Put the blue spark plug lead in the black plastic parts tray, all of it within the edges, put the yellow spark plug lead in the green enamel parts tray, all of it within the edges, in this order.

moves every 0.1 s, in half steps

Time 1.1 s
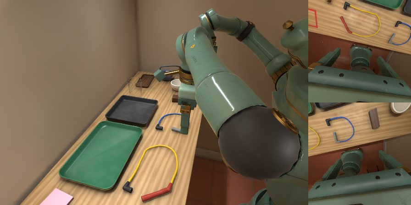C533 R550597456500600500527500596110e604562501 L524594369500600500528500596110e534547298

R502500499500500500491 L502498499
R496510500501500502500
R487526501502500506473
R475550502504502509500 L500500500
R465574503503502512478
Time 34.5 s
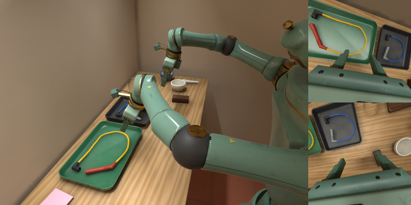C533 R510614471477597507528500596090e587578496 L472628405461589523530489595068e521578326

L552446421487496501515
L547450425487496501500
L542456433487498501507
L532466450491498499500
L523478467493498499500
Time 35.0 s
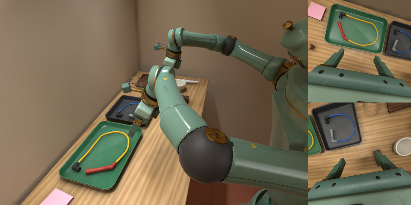C533 R510614471477597507528500596090e587578496 L483615388459590514528498596090e523566309

L512490482
hold
L501498497
hold
hold
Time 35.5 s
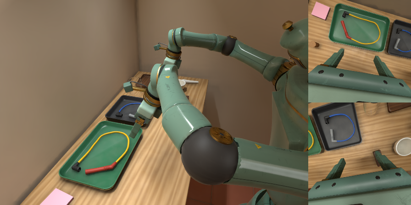C533 R510614471477597507528500596090e587578496 L484614385459591512527500596090e524565308

hold
hold
hold
hold
hold
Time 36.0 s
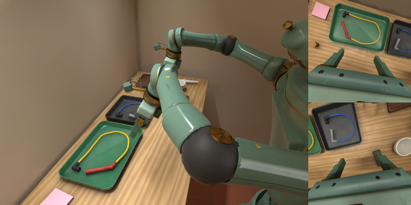C533 R510614471477597507528500596090e587578496 L484614385459591512527500596090e524565308

done
